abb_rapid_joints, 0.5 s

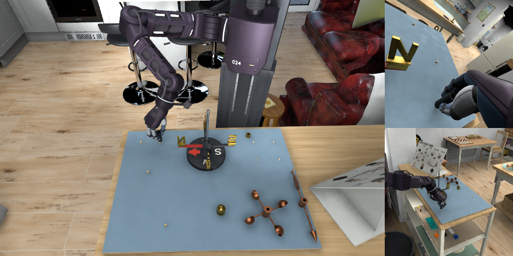R joints 117 50 -133 120 54 -68 105, 497 -222 55, 0 0 -100, 91 -42 0, 8, tips 12 28 104, 21 49 106, 5 47 105, -8 33 52, -17 33 47. Torso joints 649. Base. Camera 988 86 721, -63 -23 -74, -33 94 -1
MoveAbsJ [116.6,50.4,-132.6,120.3,53.8,-67.6,105.1], vmax, fine, tool0;
g_MoveTo 8.0;
Set_thumb [12.5,27.8,104.1];
Set_index [20.7,49.3,105.7];
Set_middle [5.1,47.5,104.9];
Set_ring [-8.1,33.4,51.9];
Set_little [-17.2,32.8,47.0];
Set_torso [648.9];
Set_base [0.0,0.0,0.0];

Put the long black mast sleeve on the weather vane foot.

MoveAbsJ [130.0,41.8,-126.6,119.7,73.6,-74.1,101.7], vmax, fine, tool0;
g_MoveTo 0.0;
Set_thumb [14.3,39.7,100.1];
Set_index [18.4,41.1,102.4];
Set_middle [4.9,43.3,103.2];
Set_ring [-8.0,34.2,48.3];
Set_little [-17.6,33.8,43.3];
Set_base [0.1,0.0,0.0];
